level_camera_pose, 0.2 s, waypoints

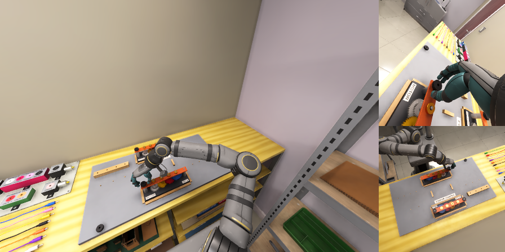R -207 525 332, -4 100 -1, -98 -4 -22, 30, tips 13 18 104, 20 61 105, 6 61 105. Base. Camera 625, 0 55 83, 100 0 0
R448631333496600499402496478030t500500500i500500500m500500500 B500500500

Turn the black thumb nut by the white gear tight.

R448632333497600497435496424030i500499500
